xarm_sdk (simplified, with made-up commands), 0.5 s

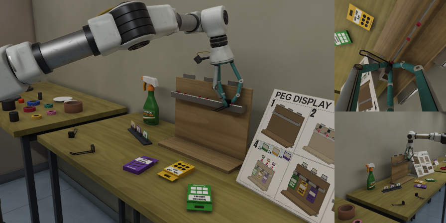R 756 -378 233, 17 -13 -98, 98 9 16, 12, tips 0 -15 199, 9 6 199, -10 6 199. Base. Camera -67 -1004 485, 63 73 -27, 76 -65 1
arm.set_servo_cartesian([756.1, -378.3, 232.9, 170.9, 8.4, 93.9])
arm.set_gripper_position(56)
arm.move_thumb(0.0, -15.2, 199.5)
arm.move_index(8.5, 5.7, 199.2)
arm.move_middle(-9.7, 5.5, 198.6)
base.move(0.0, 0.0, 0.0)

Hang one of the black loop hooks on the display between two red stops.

arm.set_servo_cartesian([756.5, -378.3, 220.0, 169.3, 8.3, 93.7])
arm.set_gripper_position(68)
arm.move_thumb(0.0, -16.4, 199.5)
arm.move_index(9.8, 7.0, 199.3)
arm.move_middle(-10.2, 5.2, 198.7)
base.move(0.0, -0.1, 0.0)
